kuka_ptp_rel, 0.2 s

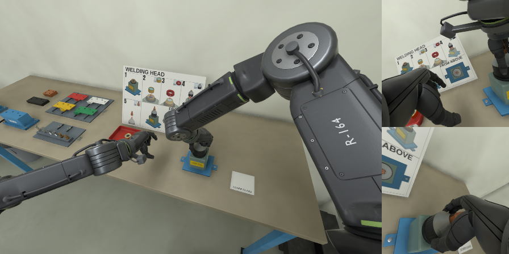R joints 113 4 -135 99 88 -76 149, 502 -80 125, 0 0 -100, 49 -87 0, 52, tips 12 7 104, 20 71 105, 5 72 105, -8 35 47, -18 35 43. L joints 58 54 -77 125 22 -51 80, 501 91 143, 20 -37 -91, -95 16 -28, 39, tips 13 -4 104, 13 -75 105, 6 -36 62, -8 -34 56, -18 -33 50. Torso joints 792. Base. Head -6 45. Camera 135 -7 604, 70 -7 -71, -11 -99 0

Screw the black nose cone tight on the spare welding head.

R: PTP_REL {A1 1.38, A2 4.81, A3 -0.91, A4 7.77, A5 -13.87, A6 6.80, A7 -9.24}
R: GRIP(58.1)
R: SET_thumb({thumb_x 0.4, thumb_y -1.1, thumb_z 0.0})
R: SET_index({index_x 0.0, index_y 1.3, index_z 0.0})
R: SET_middle({middle_x 0.0, middle_y 1.3, middle_z 0.0})
R: SET_ring({ring_x -0.3, ring_y -0.5, ring_z 3.6})
R: SET_little({little_x -0.2, little_y -1.0, little_z 3.0})
L: PTP_REL {A1 0.05, A2 -0.06, A3 0.01, A4 0.03, A5 0.04, A6 -0.12, A7 -0.01}
L: GRIP(38.9)
